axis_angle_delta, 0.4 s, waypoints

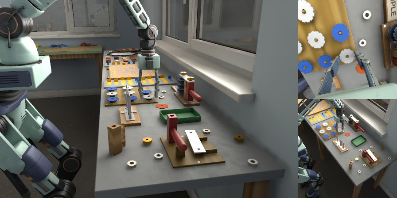R 540 91 32, 1 0 -100, 100 0 1, 56. Base. Camera 366 -1000 384, 15 93 -33, 99 -16 -1

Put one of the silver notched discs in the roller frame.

position: -1.4 -1.6 8.0; gripper: 5.1
base: 0.0 0.0 0.0
